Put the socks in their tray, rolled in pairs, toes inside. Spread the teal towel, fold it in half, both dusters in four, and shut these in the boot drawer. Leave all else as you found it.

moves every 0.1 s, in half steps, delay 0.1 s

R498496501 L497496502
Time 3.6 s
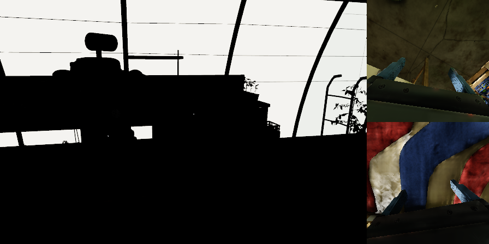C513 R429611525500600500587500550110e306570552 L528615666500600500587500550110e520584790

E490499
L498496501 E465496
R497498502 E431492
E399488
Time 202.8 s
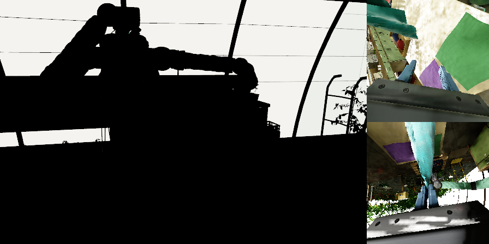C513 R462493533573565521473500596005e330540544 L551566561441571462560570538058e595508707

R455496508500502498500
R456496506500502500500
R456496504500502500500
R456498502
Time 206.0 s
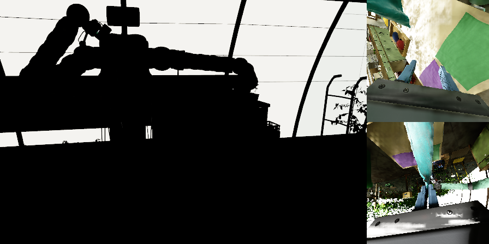C513 R433493533575565517478500598005e305544550 L551566561441571462560570538058e595508707

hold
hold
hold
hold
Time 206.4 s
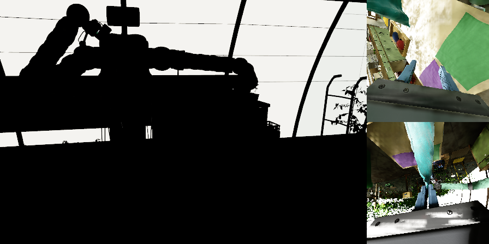C513 R433493533575565517478500598005e305544550 L551566561441571462560570538058e595508707

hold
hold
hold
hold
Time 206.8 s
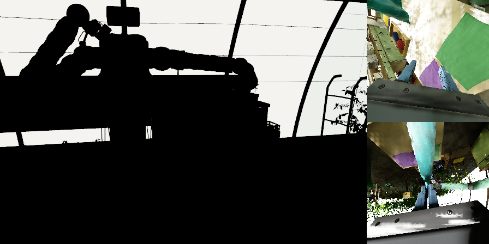C513 R433493533575565517478500598005e305544550 L551566561441571462560570538058e595508707

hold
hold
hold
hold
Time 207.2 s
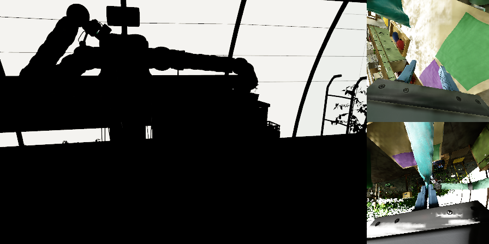C513 R433493533575565517478500598005e305544550 L551566561441571462560570538058e595508707

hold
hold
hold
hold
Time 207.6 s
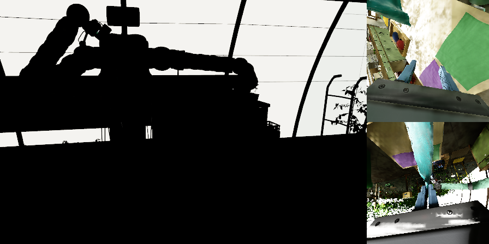C513 R433493533575565517478500598005e305544550 L551566561441571462560570538058e595508707

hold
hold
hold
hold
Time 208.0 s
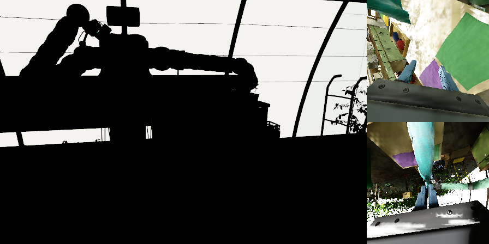C513 R433493533575565517478500598005e305544550 L551566561441571462560570538058e595508707

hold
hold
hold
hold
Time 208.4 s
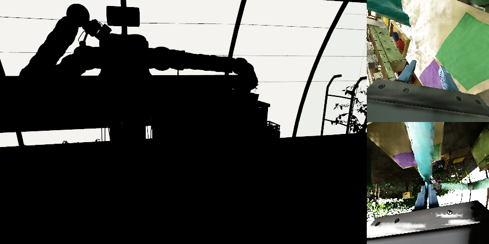C513 R433493533575565517478500598005e305544550 L551566561441571462560570538058e595508707

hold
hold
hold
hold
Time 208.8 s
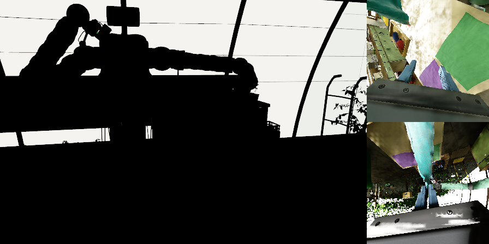C513 R433493533575565517478500598005e305544550 L551566561441571462560570538058e595508707

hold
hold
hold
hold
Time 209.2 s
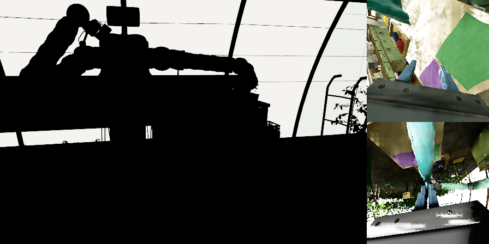C513 R433493533575565517478500598005e305544550 L551566561441571462560570538058e595508707

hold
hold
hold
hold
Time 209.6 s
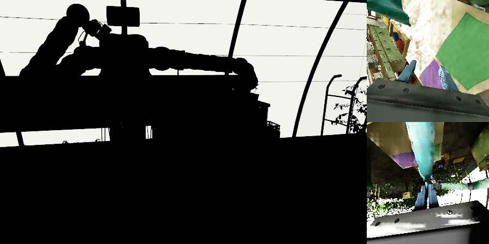C513 R433493533575565517478500598005e305544550 L551566561441571462560570538058e595508707

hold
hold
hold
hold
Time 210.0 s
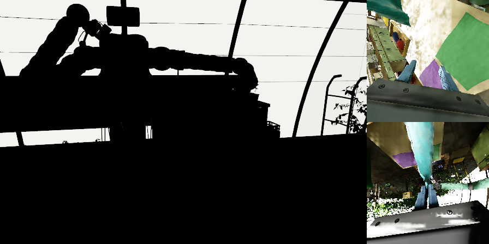C513 R433493533575565517478500598005e305544550 L551566561441571462560570538058e595508707

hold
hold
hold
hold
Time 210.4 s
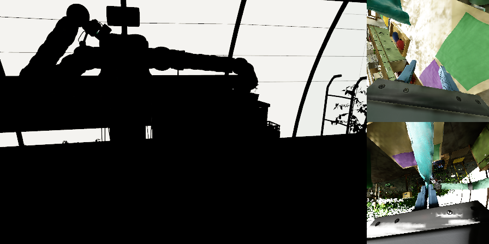C513 R433493533575565517478500598005e305544550 L551566561441571462560570538058e595508707

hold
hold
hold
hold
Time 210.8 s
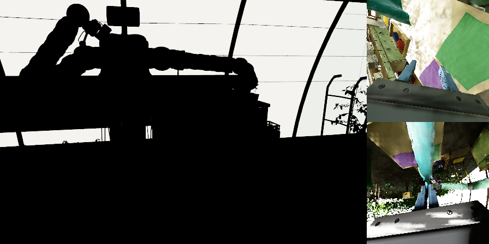C513 R433493533575565517478500598005e305544550 L551566561441571462560570538058e595508707

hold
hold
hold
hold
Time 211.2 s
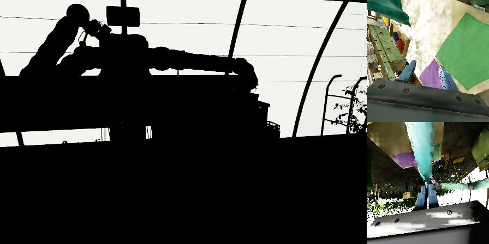C513 R433493533575565517478500598005e305544550 L551566561441571462560570538058e595508707

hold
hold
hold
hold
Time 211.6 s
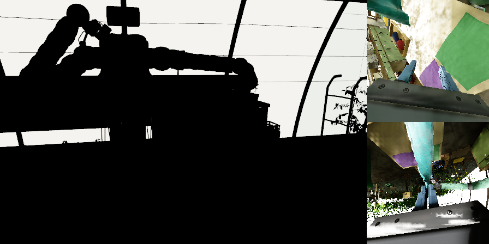C513 R433493533575565517478500598005e305544550 L551566561441571462560570538058e595508707

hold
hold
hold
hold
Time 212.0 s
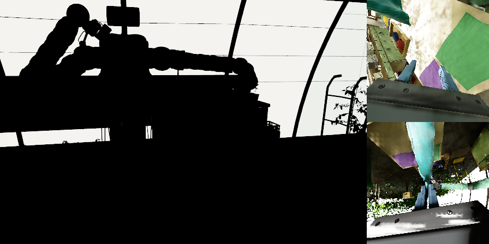C513 R433493533575565517478500598005e305544550 L551566561441571462560570538058e595508707

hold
R497494497500506498500 L472498508494502492500
R495492495500510498500 L447498515487502483500
R493492494500512500500 L436498518486502478500
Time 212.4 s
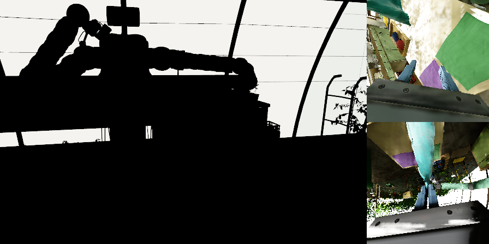C513 R433493533575564516480500598005e305544551 L549566561442572461562570537058e595507708

R495492495500514500500 L436498518486500478500
R497492493500514500500 L437500515486500480500
R498492491500514500500 L440500513486502480500
R498492491500514500500 L438502513486502478500
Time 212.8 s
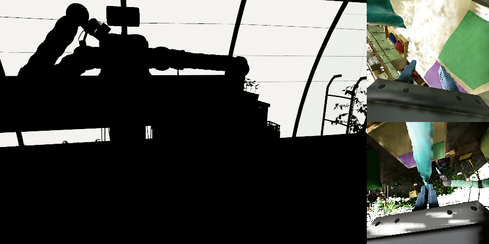C513 R433492531576564509489500599005e304543551 L536566564453575454572563530058e595505711

R497494493500512498500 L438502513486502478500
R497494493500512498500 L438502513486502478500
R495492493500514500500 L440502511486502478500
R495490493500514500500 L438504511486502478500
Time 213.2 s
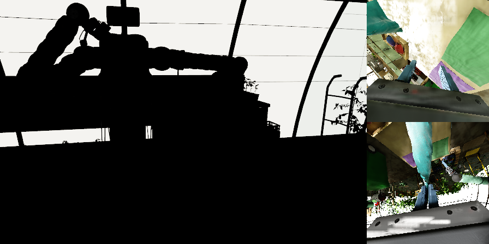C513 R433491529577564501499499600005e302542550 L522568567466577446583552522058e595507709

R495492495498514500500 L438504511486502480500
R497492493498512500500 L441504509486502480500
R497492493500512500500 L439504507486502478500
R495492493500514498500 L439502505486500478500
